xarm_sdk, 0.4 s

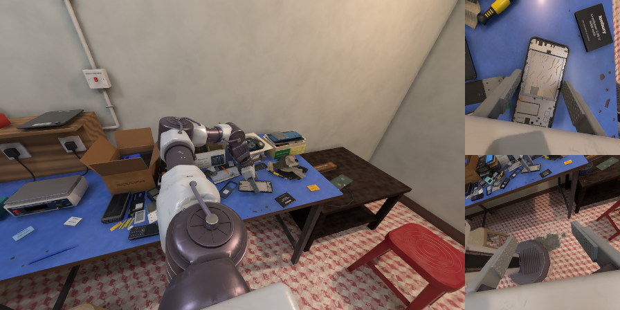R 378 -44 247, -2 76 -65, 100 -1 -3, 104. L 349 625 15, 40 -14 -91, -33 -94 0, 75. Camera 77 88 577, 22 80 -55, 96 -27 0
right.set_servo_cartesian([378.0, -43.9, 246.6, -176.9, -49.6, 87.3])
right.set_gripper_position(850)
left.set_servo_cartesian([349.2, 625.4, 15.1, -179.8, -24.8, -19.4])
left.set_gripper_position(616)

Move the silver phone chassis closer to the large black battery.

right.set_servo_cartesian([377.9, -44.0, 246.6, -177.0, -49.6, 87.4])
left.set_servo_cartesian([348.8, 625.5, 15.8, -179.7, -24.9, -19.5])
left.set_gripper_position(572)
